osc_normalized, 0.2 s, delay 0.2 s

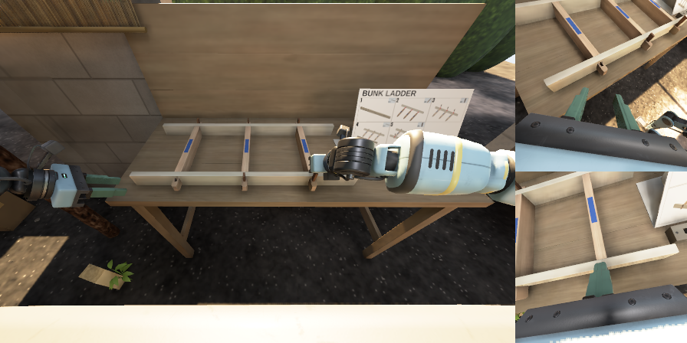R 574 -204 115, 61 0 -79, -1 -100 0, 0. L 476 394 144, 49 -51 -71, -71 -70 1, 46. Base. Head 0 48. Camera 183 0 531, 67 0 -74, 0 -100 0

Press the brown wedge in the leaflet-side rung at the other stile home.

[0.007, -0.001, -0.046, 0.000, 0.000, 0.000, 0.99, 0.000, 0.000, 0.000, 0.000, 0.000, 0.000, 0.17, 0.000, 0.000, 0.000, 0.000, 0.000]
